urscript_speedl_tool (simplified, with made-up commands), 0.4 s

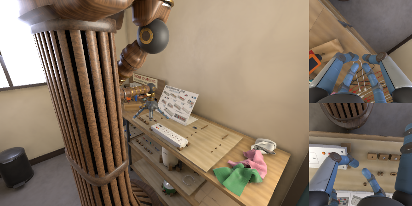R -29 600 1109, 0 100 -1, 3 1 100, 19, tips 0 -19 163, 146 0 157, 0 19 163, -145 0 159. L -439 547 1494, 0 100 0, -76 0 -66, 24, tips 0 22 179, 21 0 179, 0 -21 179, -22 0 179. Camera 677, 0 37 93, 100 0 0

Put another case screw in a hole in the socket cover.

right: speedl(in_tool([0.134, 0.130, 0.020, 0.00, 0.00, 0.17]), a=5)
right: rq_move(230)
right: set_thumb([0.000, 0.000, 0.000])
right: set_index([0.000, 0.000, 0.000])
right: set_middle([0.000, 0.000, 0.000])
right: set_ring([0.000, 0.000, 0.000])
left: speedl(in_tool([0.000, 0.000, 0.000, 0.00, 0.00, 0.00]), a=5)
left: rq_move(224)
left: set_thumb([0.000, 0.000, 0.000])
left: set_index([0.000, 0.000, 0.000])
left: set_middle([0.000, 0.000, 0.000])
left: set_ring([0.000, 0.000, 0.000])
